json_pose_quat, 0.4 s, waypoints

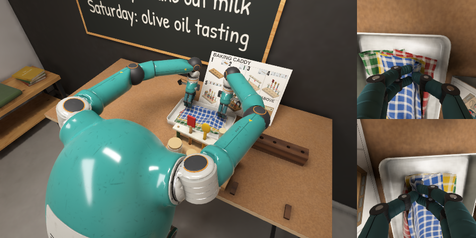R 608 -135 58, -11 0 -99, -99 -4 11, 0, tips 0 -5 141, 12 8 144, -12 6 146. L 606 57 52, -10 1 -99, 99 3 -10, 0, tips 0 1 141, 12 -15 146, -12 -14 146. Base. Camera -192 -331 828, 61 35 -71, 50 -87 0
{"right": {"position": [0.608, -0.135, 0.058], "rotation": [0.037, 0.719, -0.692, -0.038], "gripper": 0.000, "thumb": [0.000, -0.005, 0.141], "index": [0.012, 0.008, 0.144], "middle": [-0.012, 0.006, 0.146]}, "left": {"position": [0.606, 0.057, 0.052], "rotation": [0.039, -0.695, -0.717, 0.034], "gripper": 0.000, "thumb": [0.000, 0.001, 0.141], "index": [0.012, -0.015, 0.146], "middle": [-0.012, -0.014, 0.146]}, "base": [0.000, 0.000, 0.000]}

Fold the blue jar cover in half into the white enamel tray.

{"right": {"rotation": [0.038, 0.719, -0.692, -0.038], "gripper": 0.003, "thumb": [0.000, -0.016, 0.144], "index": [0.012, 0.016, 0.146], "middle": [-0.012, 0.015, 0.146]}, "left": {"position": [0.607, 0.057, 0.051], "gripper": 0.004, "thumb": [0.000, 0.016, 0.145], "index": [0.012, -0.016, 0.146], "middle": [-0.012, -0.016, 0.146]}}
